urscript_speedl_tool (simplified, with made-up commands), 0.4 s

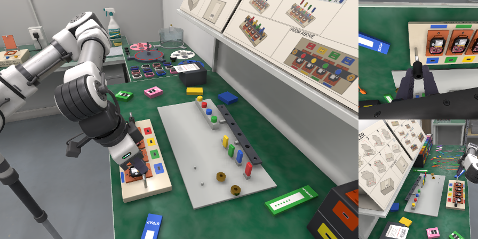R -100 395 354, 30 94 18, -50 0 86, 18. Base. Camera 506, -1 59 80, 100 2 0

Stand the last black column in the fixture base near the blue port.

speedl(in_tool([0.008, 0.000, 0.021, 0.00, 0.00, 0.00]), a=5)
rq_move(220)
set_base([0.000, 0.000, 0.000])
